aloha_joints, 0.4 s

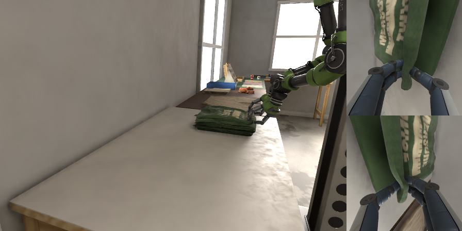R joints -21 -32 99 -5 -56 21, 339 -168 88, 79 3 -62, 62 2 79, 2, tips 0 -14 144, 12 5 147, -12 4 148. L joints -58 -19 92 -11 -67 64, 332 32 87, 79 3 -61, -61 -2 -79, 3, tips 0 15 144, 12 -6 147, -12 -4 146. Torso joints 844. Base. Camera 318 1274 431, 34 -90 -27, -94 -35 2
[-1.018, -0.334, 1.599, -0.200, -1.168, 1.121, 0.02, 0.000, 0.015, 0.144, 0.012, -0.006, 0.147, -0.012, -0.004, 0.146, -0.368, -0.556, 1.732, -0.084, -0.980, 0.374, 0.02, 0.000, -0.014, 0.144, 0.012, 0.005, 0.147, -0.012, 0.004, 0.148, 0.844, 0.000, 0.000, 0.000]

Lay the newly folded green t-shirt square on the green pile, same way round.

[-1.024, -0.336, 1.599, -0.199, -1.167, 1.127, 0.00, 0.000, -0.011, 0.130, 0.012, 0.015, 0.135, -0.012, 0.016, 0.134, -0.371, -0.558, 1.730, -0.085, -0.978, 0.377, 0.00, 0.000, 0.013, 0.129, 0.012, -0.016, 0.134, -0.012, -0.020, 0.133, 0.844, 0.000, 0.000, 0.000]
